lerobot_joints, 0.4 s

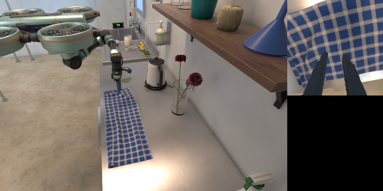R joints -38 109 88 126 73 80 -70, 348 -150 97, 0 -2 -100, -29 -96 2, 26. Torso joints 562. Camera 310 -1120 784, 17 77 -61, 98 -22 -1
{"j1.pos": -37.9, "j2.pos": 108.6, "j3.pos": 87.8, "j4.pos": 125.7, "j5.pos": 73.4, "j6.pos": 79.7, "j7.pos": -70.2, "grip.pos": 33, "t1.pos": 562.1}

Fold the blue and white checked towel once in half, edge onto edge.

{"j1.pos": -57.3, "j2.pos": 107.9, "j3.pos": 87.2, "j4.pos": 129.4, "j5.pos": 73.5, "j6.pos": 79.4, "j7.pos": -68.3, "grip.pos": 38, "t1.pos": 562.1}
